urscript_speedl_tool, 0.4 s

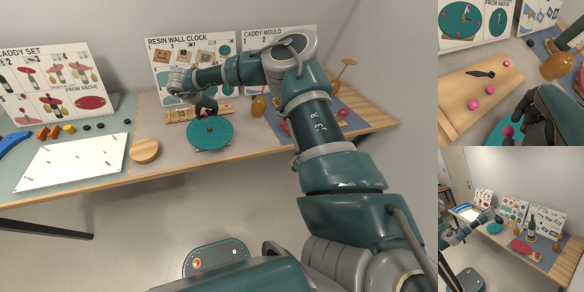R -55 452 504, -4 100 -3, 83 5 56, 12, tips 17 28 106, 17 66 108, 6 43 74, -10 41 65, -22 39 59. Base. Head -14 53. Camera 493, 0 80 60, 100 0 0

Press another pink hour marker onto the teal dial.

speedl(in_tool([0.062, 0.015, -0.028, -0.06, -0.01, -0.36]), a=5)
rq_move(224)
set_thumb([0.000, 0.000, 0.000])
set_index([0.000, 0.000, 0.000])
set_middle([0.000, 0.000, 0.000])
set_ring([0.000, 0.000, 0.000])
set_little([0.000, 0.000, 0.000])
set_base([0.000, 0.000, 0.000])
set_head([0.00, 0.00])
